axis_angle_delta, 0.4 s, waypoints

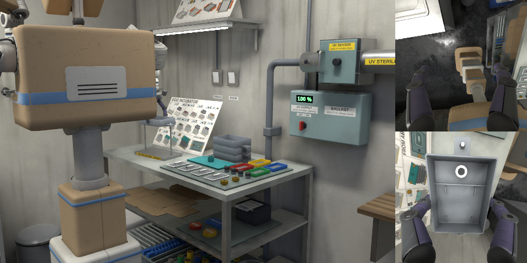R 410 -496 187, -14 -3 -99, -23 97 0, 103, tips 0 -62 146, 0 57 146. L 431 124 398, 1 0 -100, -1 -100 0, 126, tips 0 75 146, 0 -74 147. Base. Camera -1223 432 458, 80 -58 -18, -59 -81 -1

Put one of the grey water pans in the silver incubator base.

right position: -0.1 0.1 -9.3; rotation: 0.86 -0.38 -0.33 0.4; gripper: 8.8; thumb: 0.0 3.5 0.0; index: 0.0 -5.3 -0.8
left position: 0.0 0.0 0.0; rotation: -0.17 0.89 0.43 0.2
base: 0.0 0.0 0.0
